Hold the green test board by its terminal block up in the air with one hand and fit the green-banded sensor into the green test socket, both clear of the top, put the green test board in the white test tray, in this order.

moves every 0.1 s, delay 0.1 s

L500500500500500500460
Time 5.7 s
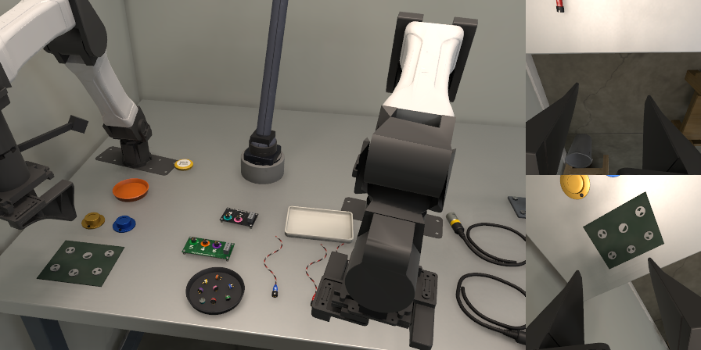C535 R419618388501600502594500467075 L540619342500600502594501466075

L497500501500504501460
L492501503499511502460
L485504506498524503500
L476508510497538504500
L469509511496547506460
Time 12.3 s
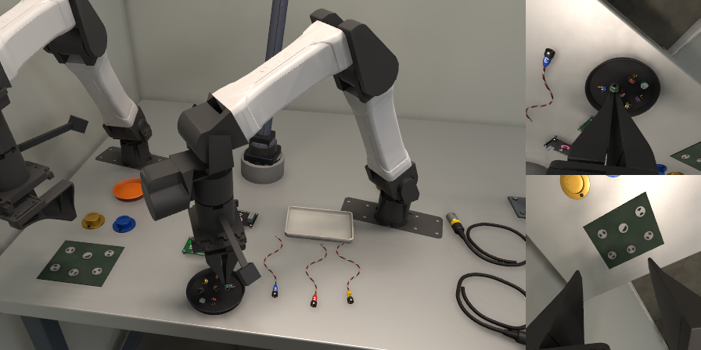C535 R419618388501600502594500467075 L490636368501599513404505472002

hold
R504500505501500495460 L492493503499501506500
R510501509502499490460 L484491509500501512500
R520501515504499481460 L471484518501503521500
R527499518504500474478 L460477526502506528500
R529495520504502469500 L454472532503509531500
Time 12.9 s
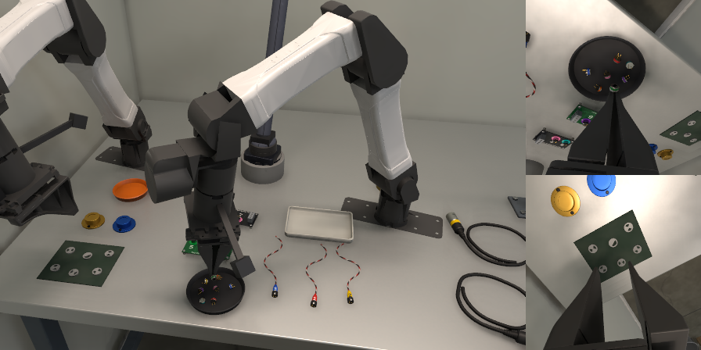C535 R424619391518598506593485467029 L482633372482597514404486474002

R529491519503503469500 L454472534503510532500
R529487517501504468500 L457474536504511532500
R528484514499505469500 L463475537504513532500
R525479510498507469500 L470478540503515532500
R523477507498508470500 L478480544503516531500
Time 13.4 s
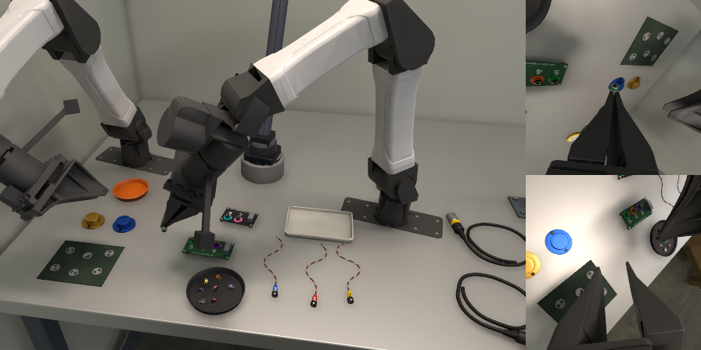C535 R438615398565576506571442461028 L461621388439575527421440488002

R523486505500505475500 L487482541502515526500
R524497505502501482500 L494483535501512521500
R519503504504499489500 L500486526501509515500
R515506503 L503490518501507510500
R509506502503499498500 L502494510500504506500
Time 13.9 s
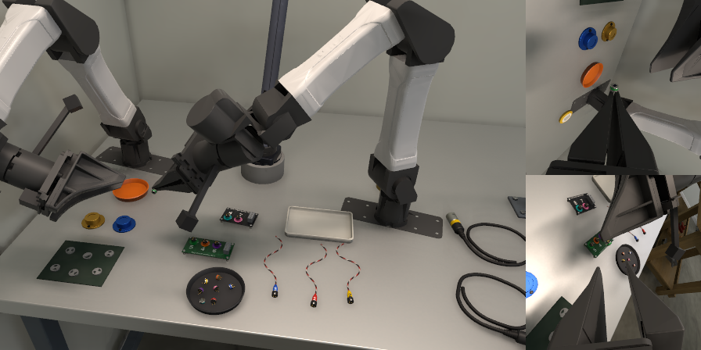C535 R448611400585552503548424457028 L457615404424549543445416498002

hold
hold
hold
R504502502498498500500
R507504504495497502500
R515507507489495503500 L501497503
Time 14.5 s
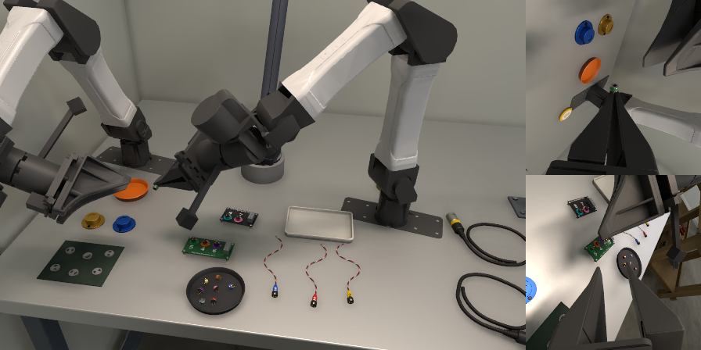C535 R450612401586551504548424457028 L457614405423547544448415499002

R521508509485493504500
R522507507487494502500
R518506504492496501493
R513505502
R509502502
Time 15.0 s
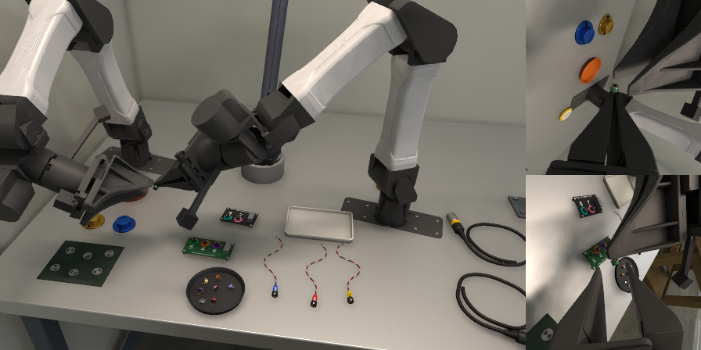C535 R458617403583555503554420474022 L457614405423547544448415499002

R505500501499500499500
hold
hold
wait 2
R503497499498500498500
R503496497497500497500
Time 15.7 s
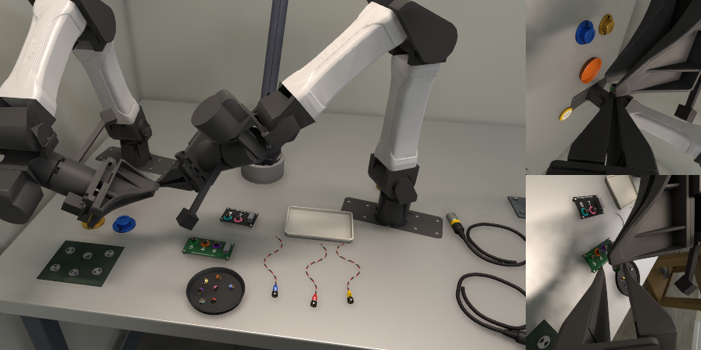C535 R460618403583555503554420475021 L457614405423547544447415499002

R503496497497500497500
hold
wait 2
R502498498
R502498498498501499500
hold
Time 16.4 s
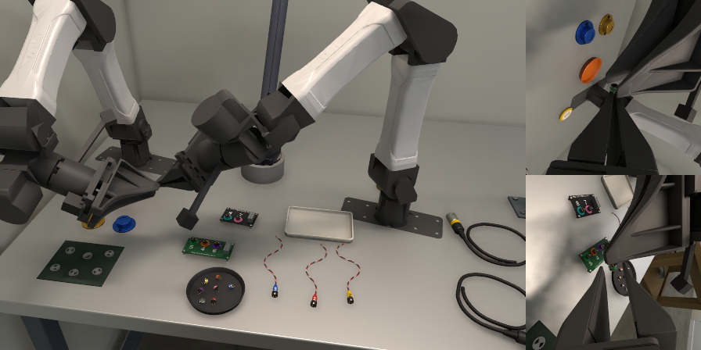C535 R460617402584554501552418476021 L457614405423547544447415499002

R502498499
hold
hold
R501497500500500499497
R502497500500500499496
R502497500
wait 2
R502497499499500499497
hold
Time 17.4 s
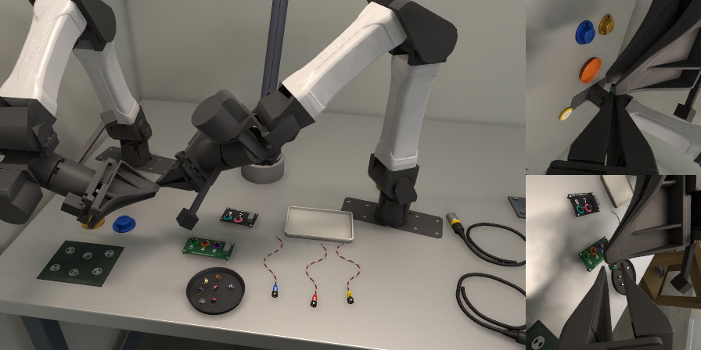C535 R460618402584554501552418476017 L457614405423547544447415499002

R501497499499500499497
hold
R502497500499500499497
hold
R501498499499500500497
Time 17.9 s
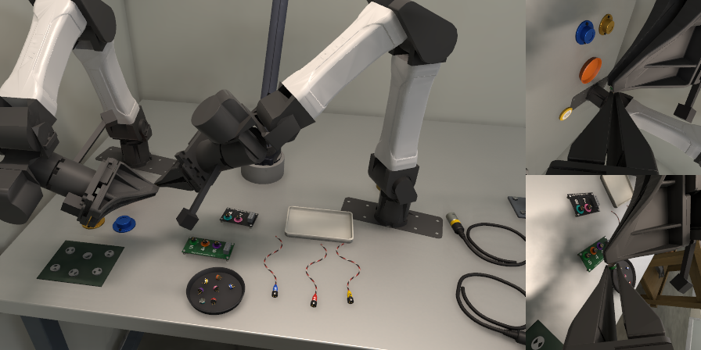C535 R460618402584554501552418476008 L457614405423547544447415499002

hold
hold
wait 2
L500497503500501501525
hold
hold
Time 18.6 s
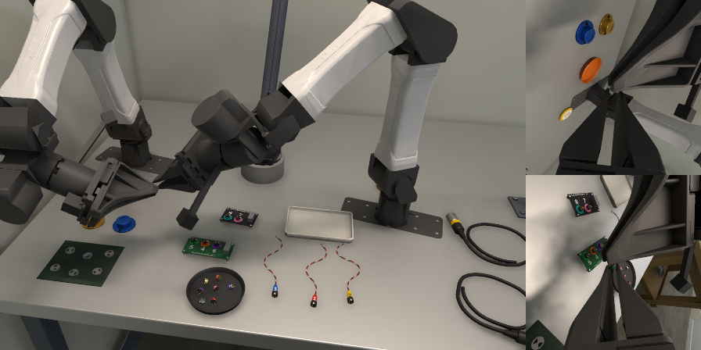C535 R460618402584554501552418476007 L457614405423547544447415499022

hold
L505494501
L513491498
L520493494504495495500
L524502487512483486500
